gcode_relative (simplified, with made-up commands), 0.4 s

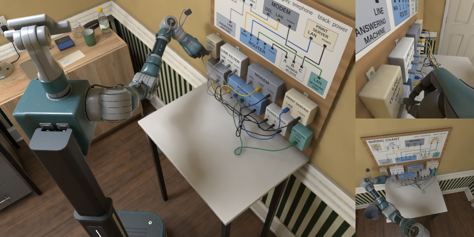R 616 -440 262, 30 -52 -80, -84 -54 4, 1, tips 17 35 124, 18 56 126, 6 45 63, -10 43 56, -22 42 51. Base. Camera -626 -485 1248, 64 11 -76, 8 -99 -8

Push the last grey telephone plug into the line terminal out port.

G91 G1 X-1.4 Y0.8 Z-1.2 A-0.4 B-2.9 C-2.4 S0.5
M100 (thumb) -2.4 -0.5 0.4
M100 (index) -0.2 -0.7 -0.9
